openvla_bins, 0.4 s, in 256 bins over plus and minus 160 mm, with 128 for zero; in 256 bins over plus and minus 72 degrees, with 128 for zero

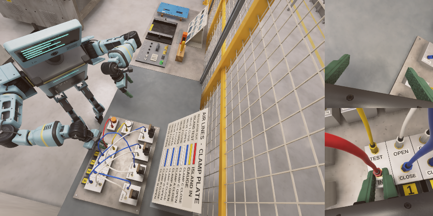R -361 238 977, 47 56 68, -21 82 -54, 15. L -206 -127 1024, 39 43 81, 9 86 -50, 110. Base. Camera 1062, 11 -51 -85

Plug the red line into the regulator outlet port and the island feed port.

130 123 118 128 129 128 0 128 128 128 128 128 128 255 128 128 128
